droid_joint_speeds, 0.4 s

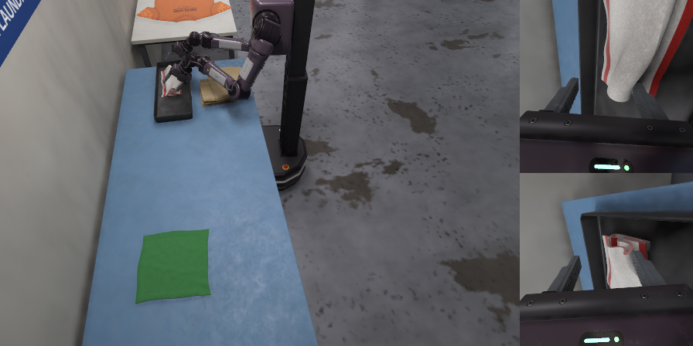R joints 3 -7 4 98 -6 -51 -97, 625 -197 70, 76 9 -64, -64 -7 -77, 74. L joints 26 11 -56 87 36 -67 118, 602 30 66, 71 8 -70, -70 -8 -71, 78. Torso joints 756. Base. Camera 177 1471 1105, -3 -60 -80, -100 5 0

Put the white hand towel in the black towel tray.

[-0.03, 0.01, 0.00, -0.01, -0.01, 0.02, 0.00, 0.51, -0.01, 0.02, -0.07, -0.02, 0.06, 0.05, 0.01, 0.51, 0.000, 0.000, 0.000, 0.000]
